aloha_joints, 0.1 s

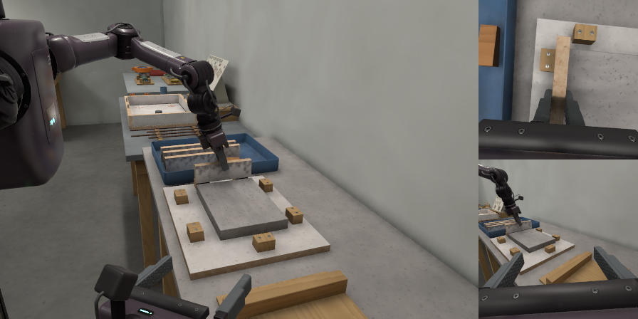R joints 22 112 -96 114 65 46 -104, 339 -375 181, 70 71 -7, 71 -69 11, 110. L joints 101 47 -112 103 -64 -11 -35, 544 210 80, 31 0 -95, 1 -100 0, 18. Torso joints 763. Base. Camera 259 -733 490, 31 88 -37, 95 -33 2
[1.755, 0.816, -1.951, 1.794, -1.121, -0.189, -0.612, 0.16, 0.385, 1.957, -1.668, 1.990, 1.129, 0.807, -1.820, 1.00, 0.763, 0.000, 0.000, 0.000]

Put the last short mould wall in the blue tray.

[1.858, 0.865, -1.939, 1.839, -1.199, -0.117, -0.608, 0.00, 0.385, 1.957, -1.666, 1.991, 1.127, 0.807, -1.821, 1.00, 0.763, 0.000, 0.000, 0.000]
